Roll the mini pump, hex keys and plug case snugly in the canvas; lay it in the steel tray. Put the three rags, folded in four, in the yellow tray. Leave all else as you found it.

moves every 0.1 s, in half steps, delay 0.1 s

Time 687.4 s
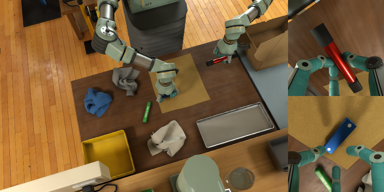C565 R504777376500600500543500410046t500469647i526516646m473516646e443694403 L580771425500600500529500404012t500522647i506492642m495491643e625719479

R455494466500450500500
R455494466500450500500
R455494466500450500500
R455494468500450500500
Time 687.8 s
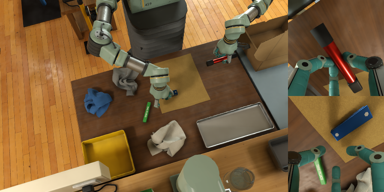C565 R497776371500600500566500424046t500469647i526516646m473516646e437697402 L580771425500600500529500404012t500522647i506492642m495491643e625719479

R455494468498452500500
R455494468498452500500
R455494466500452500500
R457494466500450500500
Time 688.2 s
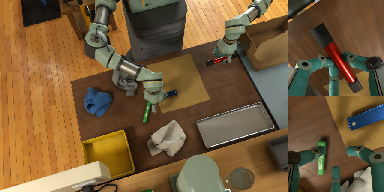C565 R491775365500600500583500444046t500469647i526516646m473516646e432700402 L580771425500600500529500404012t500522647i506492642m495491643e625719479

R457492466500450500500
R459494469500452500500
R467494478500466500500
hold
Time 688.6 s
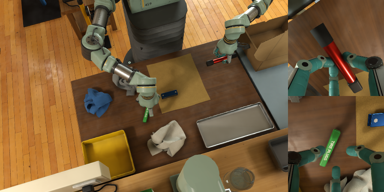C565 R484775360500600500595500468046t500469647i526516646m473516646e428703402 L580771425500600500529500404012t500522647i506492642m495491643e625719479

hold
hold
hold
hold
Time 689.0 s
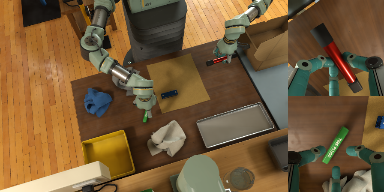C565 R482775358500600500597500476046t500469647i526516646m473516646e427704402 L580771425500600500529500404012t500522647i506492642m495491643e625719479

R500514502
R500528502e511516498
R500542502
R498546502
R498540502
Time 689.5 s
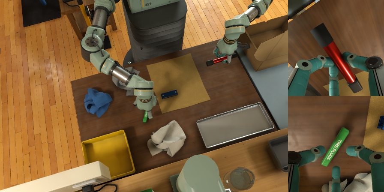C565 R482778358500600500597500476046t500469647i526516646m473516646e428706402 L580771425500600500529500404012t500522647i506492642m495491643e625719479

R498530502
R498522502
R500516502
hold
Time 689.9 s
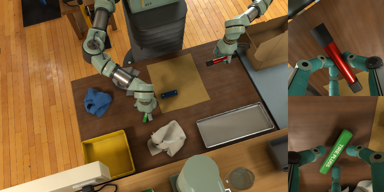C565 R482784358500600500597500476046t500469647i526516646m473516646e428709402 L580771425500600500529500404012t500522647i506492642m495491643e625719479

R500506502
hold
hold
hold
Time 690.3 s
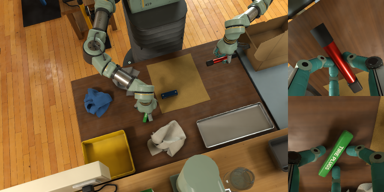C565 R482786358500600500597500476046t500469647i526516646m473516646e428710402 L580771425500600500529500404012t500522647i506492642m495491643e625719479

Rt500504500i498498500m503498500
Rt500505500i497498500m504497500
Rt500505500
Rt500505500i497498500m504498500
Rt500505500i497498500m504498500
